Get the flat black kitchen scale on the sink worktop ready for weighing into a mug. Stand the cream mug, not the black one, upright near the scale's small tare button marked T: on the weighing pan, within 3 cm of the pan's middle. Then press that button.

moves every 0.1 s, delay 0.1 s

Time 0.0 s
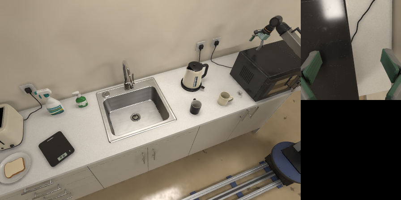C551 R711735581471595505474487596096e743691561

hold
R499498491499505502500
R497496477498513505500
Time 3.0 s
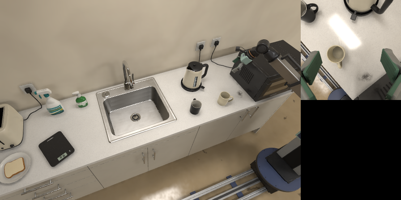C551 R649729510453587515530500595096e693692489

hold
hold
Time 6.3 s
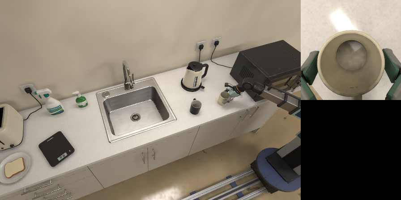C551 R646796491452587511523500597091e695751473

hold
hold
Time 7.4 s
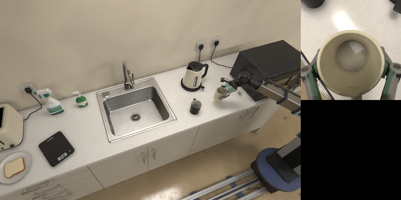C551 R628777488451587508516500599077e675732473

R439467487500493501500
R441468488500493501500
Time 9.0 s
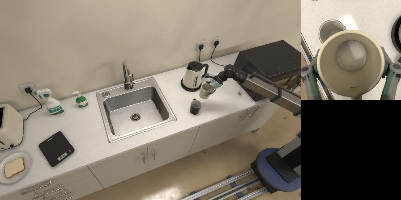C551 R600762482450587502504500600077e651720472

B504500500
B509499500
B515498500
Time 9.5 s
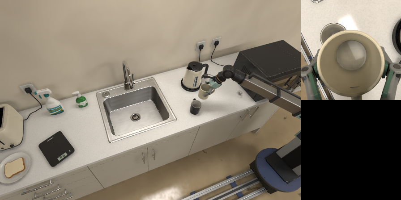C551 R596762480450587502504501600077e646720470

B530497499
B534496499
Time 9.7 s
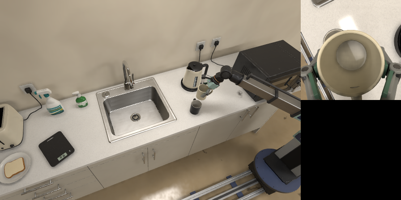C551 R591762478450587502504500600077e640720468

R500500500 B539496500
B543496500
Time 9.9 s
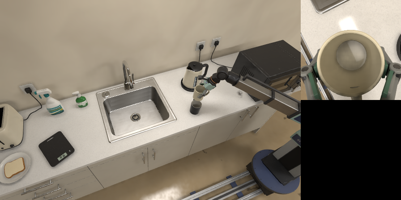C551 R584762476450587502504501600077e632720465

B547496499
B551495499
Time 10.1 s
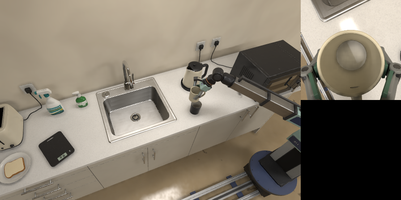C551 R575762472450587502504500600077e623720461

B555494500
B558495500
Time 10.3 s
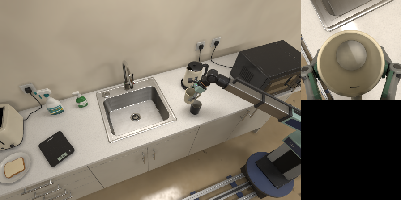C551 R565762469450587502505500600077e612720457

B561495499
B564494499
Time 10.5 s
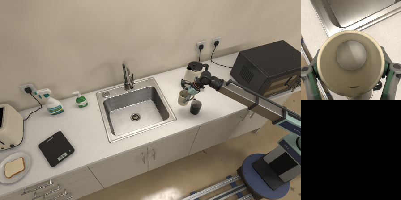C551 R553762464450587502505500600077e600720453

B567493499
B569493499
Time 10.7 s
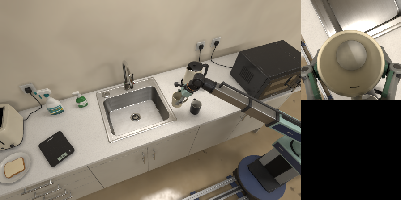C551 R540762460450587502505501600077e587720448

B571494500
B573494500
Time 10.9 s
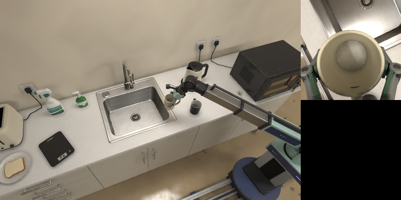C551 R526762455450587502505501600077e573720443

B574493499
B575492499
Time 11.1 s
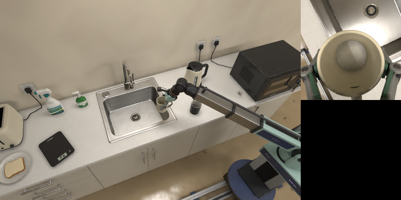C551 R511762448450587502505500600077e558720437

B576493499
B576494499
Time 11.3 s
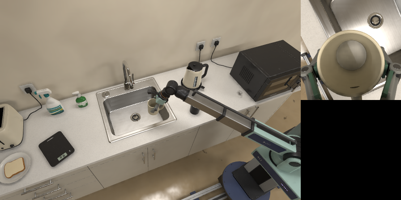C551 R496762443450587502505501600077e543720431

B576493499
B576493500
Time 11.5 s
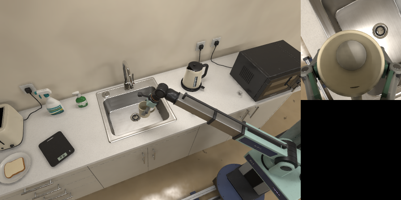C551 R481762437450587502505500600077e528720426

B575493500
B574493499
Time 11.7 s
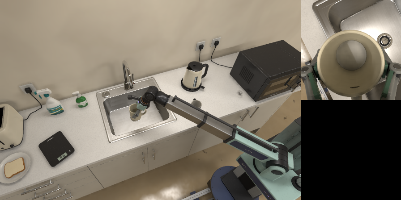C551 R466762432450587502505501600077e512720420

B572494499
B571494499
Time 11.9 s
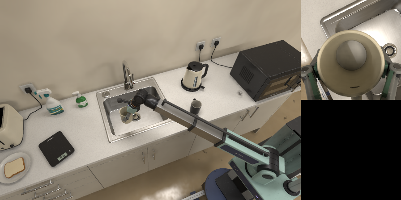C551 R451762427450587502506500600077e498720415

B569494499
B566494499
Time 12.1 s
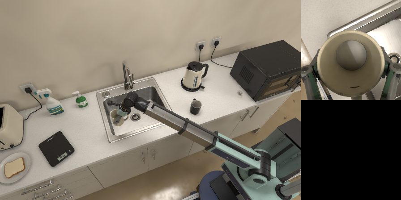C551 R437762421450587502506500600077e484720410

B563494500
B561495500
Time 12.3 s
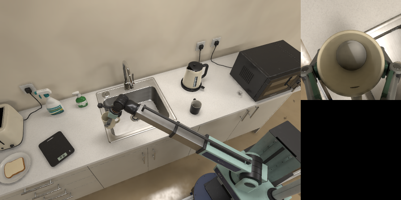C551 R424762417450587502506500600077e471720405

B558496499
B554495499
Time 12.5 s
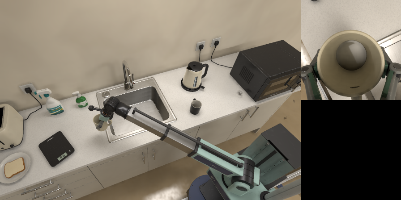C551 R412762412450587502506500600077e460720400

B550495499
B546496500
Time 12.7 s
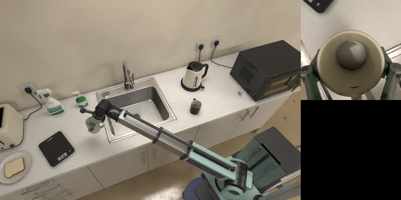C551 R401762408450587503506500600077e450720397

B542497500
B537497500
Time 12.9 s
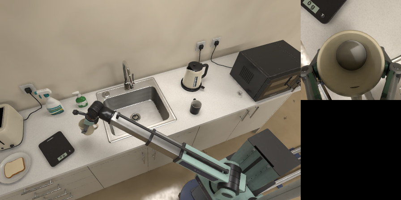C551 R392762405450587503506500600077e441720393

B533497499
B528498500
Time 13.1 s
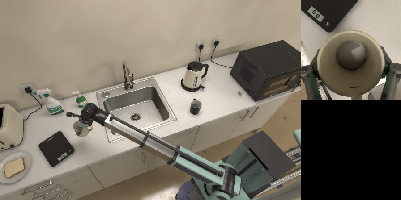C551 R385762402450587503506500600077e434720391

B523498500
B518498500
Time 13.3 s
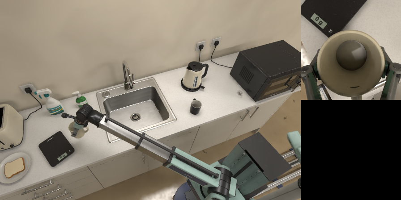C551 R380762400450587503506500600077e429720389

B514499500
B509500500
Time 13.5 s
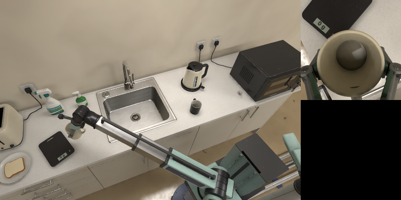C551 R377762399450587503506500600077e426720388

hold
hold
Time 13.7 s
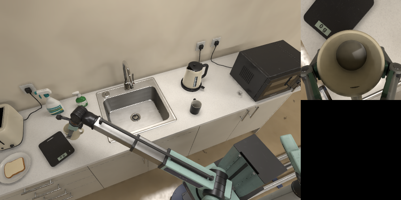C551 R375762398451587503506500600077e426720387

hold
hold
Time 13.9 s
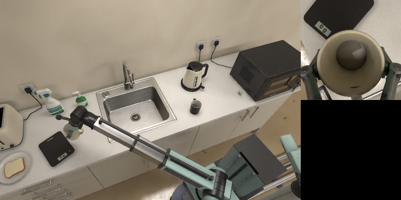C551 R375762398450587503506500600077e426720388

hold
R488505498500499500500
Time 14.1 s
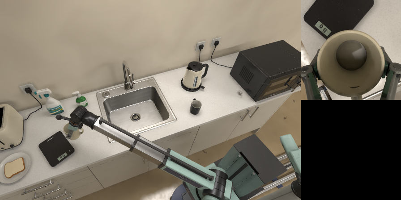C551 R375762398450587503506500600077e426720388

R474511496500498500500
R457518494500497500500
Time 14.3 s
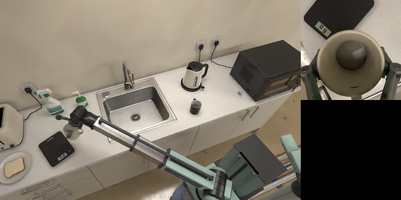C551 R372764398450587502505501600077e423721387

R448522493500496500500
R443524492500496500500
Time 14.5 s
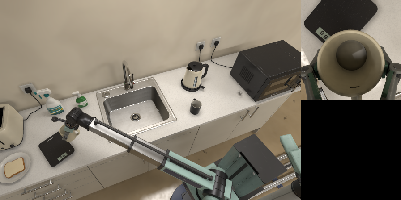C551 R364767397450587501503500600077e415724387

R441525491500496500500
R441525492500496500500
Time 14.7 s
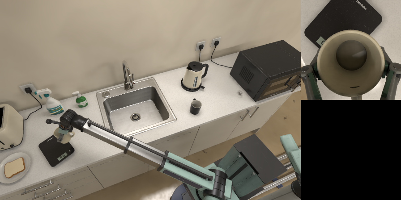C551 R354772395451587500501500600077e405728387

R443525492500496500500
R450526493500496500500
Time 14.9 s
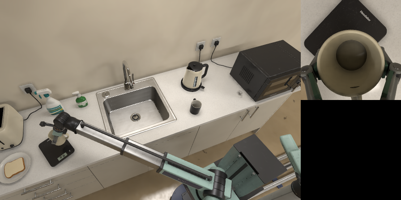C551 R344776394451587499498500600077e395732387

R461526494
R476528497
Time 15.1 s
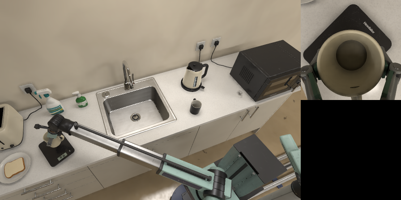C551 R336781393451587498496500600077e388736386

R489529498500499501500
R497526499
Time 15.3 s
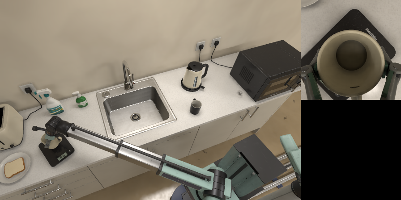C551 R333786392451587498496500600077e385740386

R500520499
R500510500
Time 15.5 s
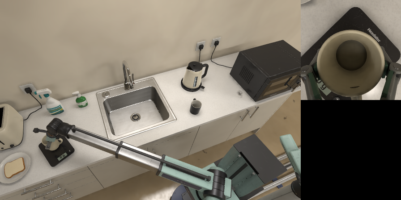C551 R333790392450587497495500600077e385744386

R500505500500500500519
R500502500
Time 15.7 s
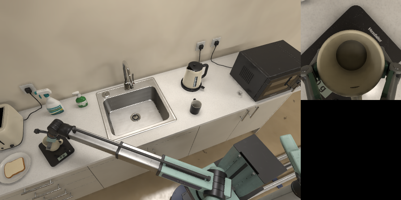C551 R333791392450587497495500600077e385745386

hold
hold
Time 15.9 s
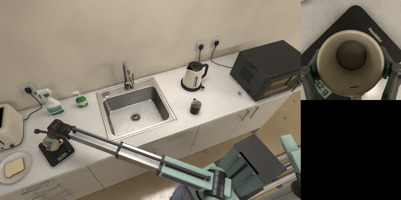C551 R333791392450587497495500600096e385745386

hold
hold
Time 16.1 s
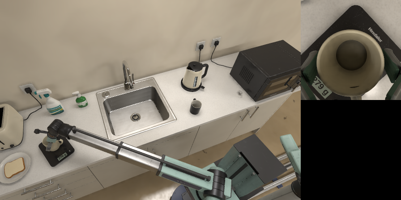C551 R333792392450587497495500600096e385745386

hold
hold
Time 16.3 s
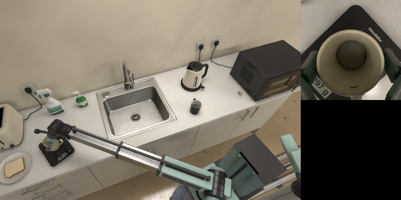C551 R333792392450587497495500600096e385745386

hold
hold
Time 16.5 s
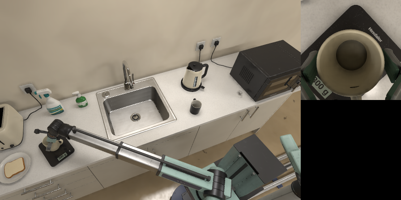C551 R333792392450587497495500600096e385745386

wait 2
R513497500
R528494501500500500495
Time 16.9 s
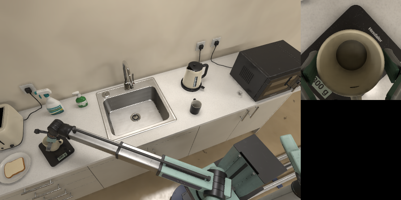C551 R334791392450587497495500600096e386745386

R546490502
R556489501500500500465
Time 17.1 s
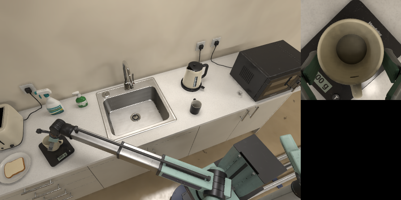C551 R341790392450587497495500600093e392744386

R561489497
R562491490500500500460
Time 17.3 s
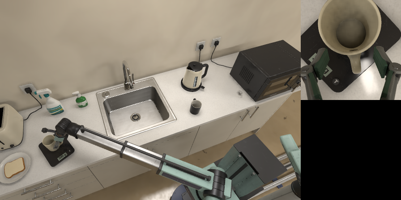C551 R351788393450587497495500600060e402743386

R558496480500500501460
R551503473500500501460
